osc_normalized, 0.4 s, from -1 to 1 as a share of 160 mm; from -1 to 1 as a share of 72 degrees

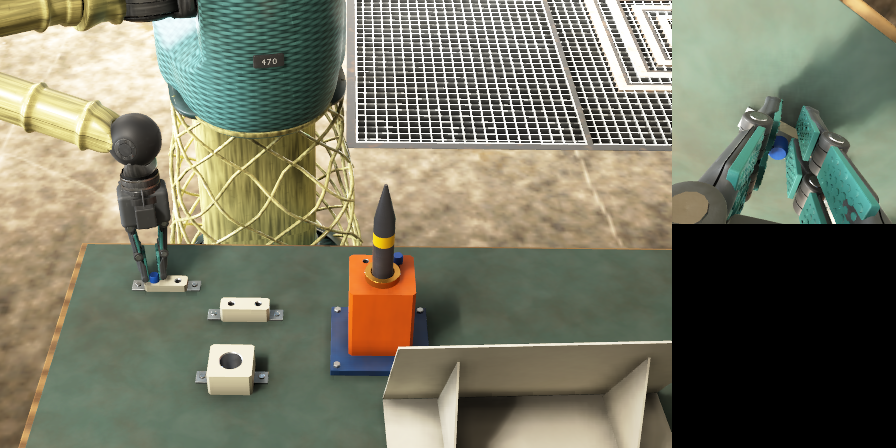R 591 -261 32, 21 1 -98, -5 100 0, 16. Base. Camera 1971 -217 1201, -77 15 -62, 19 98 0

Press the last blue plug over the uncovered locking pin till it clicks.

[0.003, 0.002, 0.077, 0.000, 0.000, 0.000, 1.00, 0.000, 0.000, 0.000]
